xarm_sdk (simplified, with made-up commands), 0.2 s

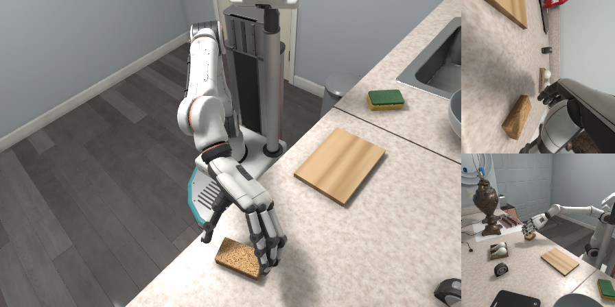R 477 429 71, 70 19 -69, -25 97 2, 125, tips 21 -7 176, 30 140 178, 5 140 178, -17 141 173, -40 141 149. Camera 624 625 671, -44 -47 -76, -63 77 -12
arm.set_servo_cartesian([477.1, 428.9, 70.7, 178.7, 46.5, -166.4])
arm.set_gripper_position(779)
arm.move_thumb(21.3, -6.5, 176.4)
arm.move_index(29.7, 139.6, 178.1)
arm.move_middle(5.5, 139.7, 177.9)
arm.move_ring(-17.5, 140.6, 172.9)
arm.move_little(-39.6, 140.5, 149.4)

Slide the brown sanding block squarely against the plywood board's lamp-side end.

arm.set_servo_cartesian([475.4, 429.6, 59.9, 178.7, 46.4, -166.3])
arm.set_gripper_position(781)
arm.move_thumb(21.5, -7.3, 176.3)
arm.move_index(29.6, 139.6, 177.6)
arm.move_middle(5.5, 139.9, 177.8)
arm.move_ring(-17.5, 140.4, 172.9)
arm.move_little(-39.6, 140.5, 149.6)
